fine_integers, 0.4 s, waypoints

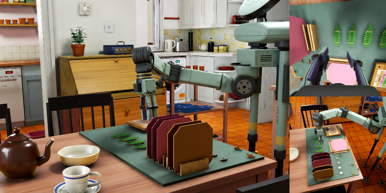R 734 223 887, -6 15 -99, 38 -91 -16, 52. Base. Camera 946 1600 1199, -14 -98 -16, -99 15 -2
73371,22350,88712,-29275,-5802,469,5220,0,0,0

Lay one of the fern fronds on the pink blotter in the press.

75924,25578,83857,-30817,-6040,-17,5325,-9,-39,2
